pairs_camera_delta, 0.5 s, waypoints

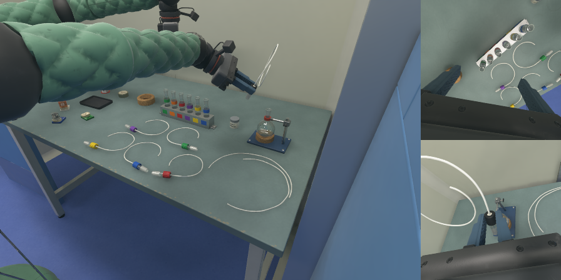R 124 -161 738, 85 45 28, -20 77 -61, 19. L -134 -304 889, 1 83 56, 9 56 -82, 110. Camera 495, -1 -83 -56

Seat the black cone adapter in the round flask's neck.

R: position x=+51 y=+2 z=+21 rotation rx=-13.7 ry=+0.3 rz=-16.8 grip=-19 | L: position x=+0 y=+0 z=+0 rotation rx=+0.0 ry=+0.0 rz=+0.0
